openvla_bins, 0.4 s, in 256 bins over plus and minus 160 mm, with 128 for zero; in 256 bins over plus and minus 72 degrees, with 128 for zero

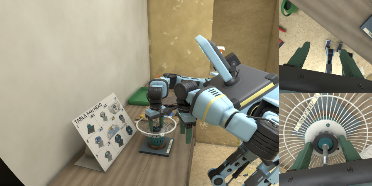R 96 196 1133, 6 94 34, -85 22 -48, 58. L 197 183 856, 7 94 33, -10 -33 94, 66. Base. Camera 692, -6 -94 -33

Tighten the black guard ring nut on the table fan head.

128 128 128 123 46 98 135 128 128 128 128 128 128 153 128 128 128
